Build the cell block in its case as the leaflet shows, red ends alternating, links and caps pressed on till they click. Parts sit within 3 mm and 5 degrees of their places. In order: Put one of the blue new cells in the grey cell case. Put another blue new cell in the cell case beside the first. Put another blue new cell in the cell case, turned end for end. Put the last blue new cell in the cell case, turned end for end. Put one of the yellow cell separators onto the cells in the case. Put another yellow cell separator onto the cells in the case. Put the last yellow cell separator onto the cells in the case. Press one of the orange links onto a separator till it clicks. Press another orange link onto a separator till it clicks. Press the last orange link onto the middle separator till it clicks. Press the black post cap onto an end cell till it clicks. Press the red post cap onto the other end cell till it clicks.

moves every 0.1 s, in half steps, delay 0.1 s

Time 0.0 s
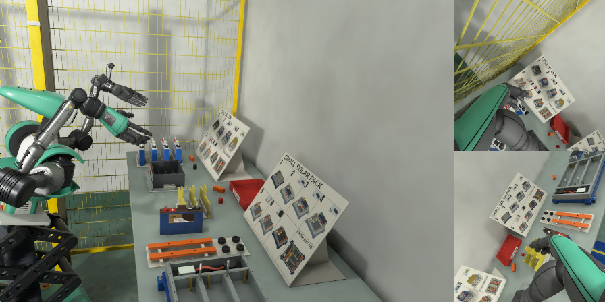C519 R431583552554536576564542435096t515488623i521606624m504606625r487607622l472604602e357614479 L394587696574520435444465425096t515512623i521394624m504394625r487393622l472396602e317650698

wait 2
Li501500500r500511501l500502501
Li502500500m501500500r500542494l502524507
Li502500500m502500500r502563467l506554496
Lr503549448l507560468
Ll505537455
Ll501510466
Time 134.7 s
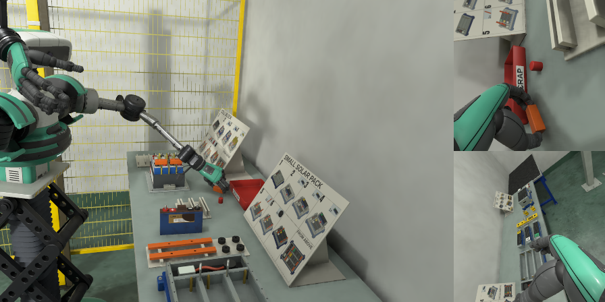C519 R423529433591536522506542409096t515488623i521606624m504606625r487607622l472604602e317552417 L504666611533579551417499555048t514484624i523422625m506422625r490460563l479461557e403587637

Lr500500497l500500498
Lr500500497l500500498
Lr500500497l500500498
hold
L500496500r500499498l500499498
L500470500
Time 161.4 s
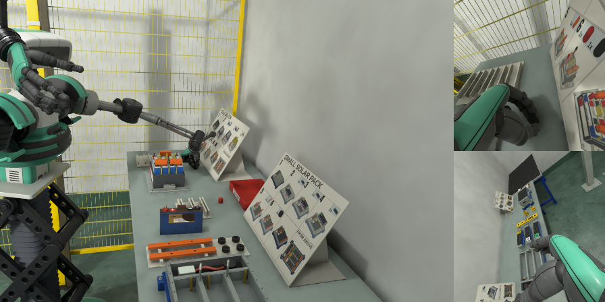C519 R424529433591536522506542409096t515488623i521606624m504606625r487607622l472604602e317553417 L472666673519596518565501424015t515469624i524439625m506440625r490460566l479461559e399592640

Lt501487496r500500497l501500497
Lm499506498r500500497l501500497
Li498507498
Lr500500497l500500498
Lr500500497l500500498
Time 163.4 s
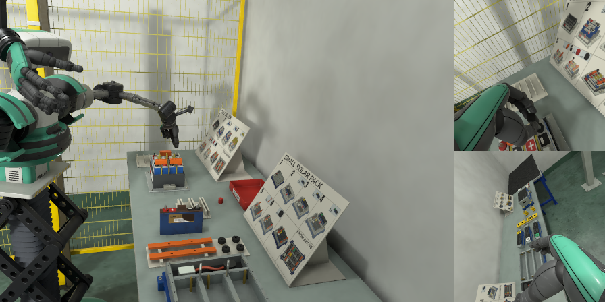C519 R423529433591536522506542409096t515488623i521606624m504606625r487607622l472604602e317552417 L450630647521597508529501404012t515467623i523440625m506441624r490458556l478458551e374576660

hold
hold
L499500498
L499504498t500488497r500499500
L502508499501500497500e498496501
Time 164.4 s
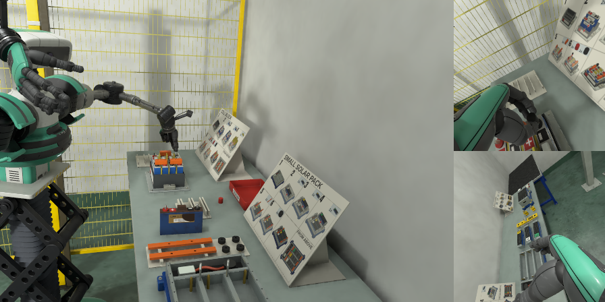C519 R424529433591536522506541409096t515488623i521606624m504606625r487607622l472604602e317553417 L450634646521597508529501404012t515467624i523440625m506441625r490457556l478458551e374577659

L500512500
L500512500
L500512500
L500510500
L500510500
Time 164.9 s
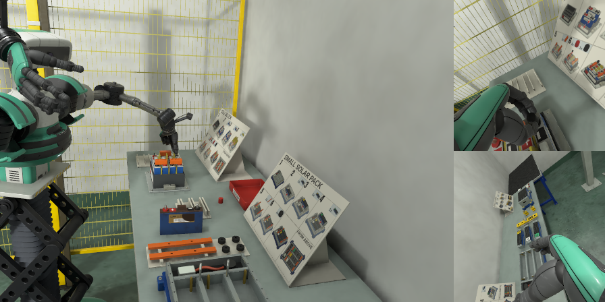C519 R424529433591536522506542409096t515488623i521606624m504606625r487607622l472604602e317552417 L450637646521597508529501404012t515467624i523440625m506441625r490457556l478458551e375577659

hold
hold
hold
L500504500t501481493i498511496m500509496l500500501
L499508498t502476491i498513496m500511495
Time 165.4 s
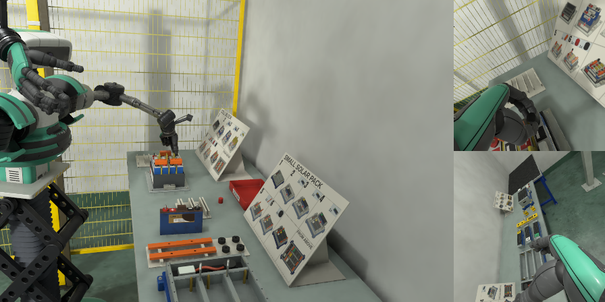C519 R424529433591536522506542409096t515488623i521606624m504606625r487607622l472604602e317552417 L450638646521597508529501404012t515467624i523440625m506441625r490457556l478458551e375578659

L499510498t502475490i498514495m500512495
L500514500
L500516500l501500500
L502520499500500500500m499513494
L502520499
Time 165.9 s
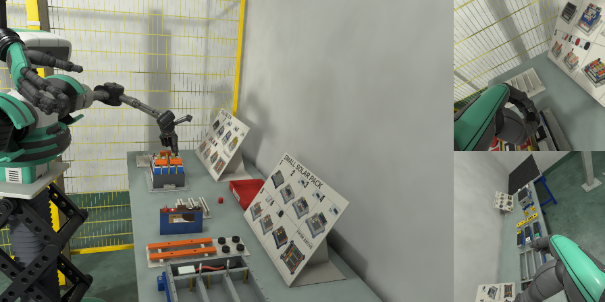C519 R423529433591536522506542409096t515488623i521606624m504606625r487607622l472604602e317552417 L450639646522597508529501404010t514466623i524440625m506441625r490457556l478458551e375578659

L500520500
Lt504476490i497513495
hold
L500510500
L500502500
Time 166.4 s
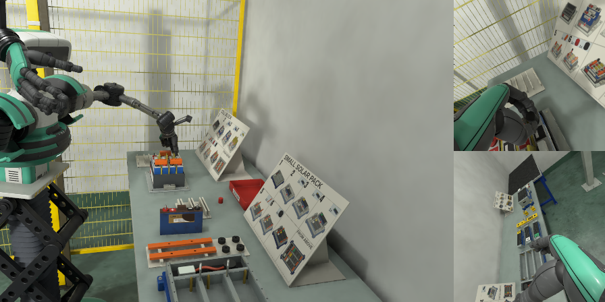C519 R423529433591536522506542409096t515488623i521606624m504606625r487607622l472604602e317552417 L450639646523597509529502404010t514465623i524440625m505441625r490457556l478458551e375578659

L500500500
L500498500
hold
L500498500
hold
hold
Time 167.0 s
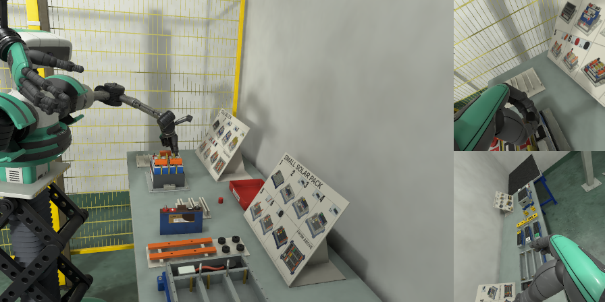C519 R424529433591536522506542409096t515488623i521606624m504606625r487607622l472604602e317552417 L450639646522597508529501404010t515465623i524440625m505441625r490457556l478458551e375578659

L500496500
L500494500
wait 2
L500496500t501488496i499507498m501507497
L500498500t500499500i501500500m500501500
Lt500501500i500499500m500499500
L500496500t500501500i499498500m499498500
Lt500501500i499498500m500497500
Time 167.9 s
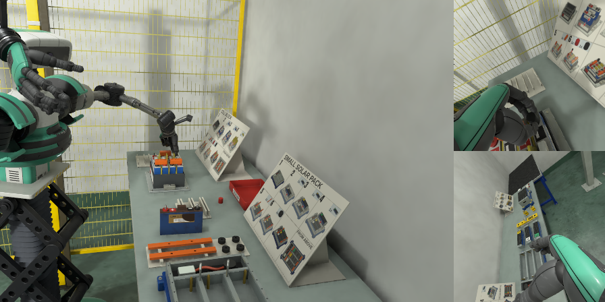C519 R424529433591536522506542409096t515488623i521606624m504606625r487607622l472604602e317552417 L450639646522597508529501404014t514468624i525439625m505439625r490457556l478458551e375578659

Lt500502500i500498500m500497500
Lt501506500i500495500m501494500r500501502l500501501
Lr500502506l500502505
Lm501497500r500501505l500501504
R500494500 L500494500m501499500r500501503l500501502
